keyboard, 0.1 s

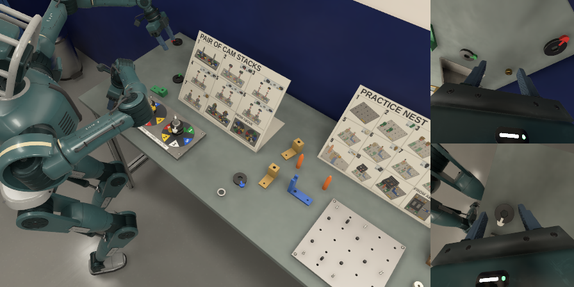R -420 989 943, -43 90 8, 19 1 98, 67. L -214 940 1254, 41 90 -15, 33 1 95, 67. Base. Camera 1038, 0 81 59, 100 0 0

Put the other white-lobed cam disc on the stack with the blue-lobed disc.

L> d4 f9 w24 q5
